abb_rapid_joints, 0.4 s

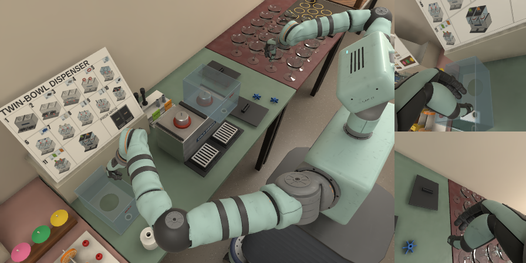R joints 102 95 -97 120 89 -85 113, 481 -380 1041, 0 0 -100, 82 -57 0, 20, tips 12 23 104, 17 56 105, 3 56 105. L joints 74 79 -68 92 96 -93 107, 549 414 985, -13 -13 -98, -69 -71 18, 20, tips 12 -23 105, 18 -55 105, 3 -56 105. Torso joints 256. Base. Camera 65 618 1807, 40 -48 -78, -76 -64 1
T_ROB_R: MoveAbsJ [101.7,95.1,-97.0,120.5,88.7,-84.5,113.1], vmax, fine, tool0;
T_ROB_R: g_MoveTo 19.7;
T_ROB_R: Set_thumb [12.2,23.2,103.9];
T_ROB_R: Set_index [17.1,55.6,105.2];
T_ROB_R: Set_middle [3.5,55.5,104.9];
T_ROB_L: MoveAbsJ [74.0,79.2,-68.4,91.6,96.0,-92.6,106.6], vmax, fine, tool0;
T_ROB_L: g_MoveTo 19.5;
T_ROB_L: Set_thumb [12.4,-23.5,104.8];
T_ROB_L: Set_index [18.0,-55.4,105.3];
T_ROB_L: Set_middle [3.3,-55.8,105.1];
Set_torso [255.6];
Set_base [0.0,0.0,0.0];

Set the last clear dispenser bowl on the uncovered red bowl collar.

T_ROB_R: Set_thumb [12.2,23.3,104.0];
T_ROB_R: Set_index [16.7,55.7,105.2];
T_ROB_R: Set_middle [3.5,55.0,104.9];
T_ROB_L: MoveAbsJ [76.0,76.7,-69.9,79.4,103.3,-98.5,113.9], vmax, fine, tool0;
T_ROB_L: g_MoveTo 19.4;
T_ROB_L: Set_thumb [12.5,-23.2,104.8];
T_ROB_L: Set_index [18.0,-55.1,105.3];
T_ROB_L: Set_middle [3.0,-55.5,105.0];
Set_base [0.1,0.1,0.0];
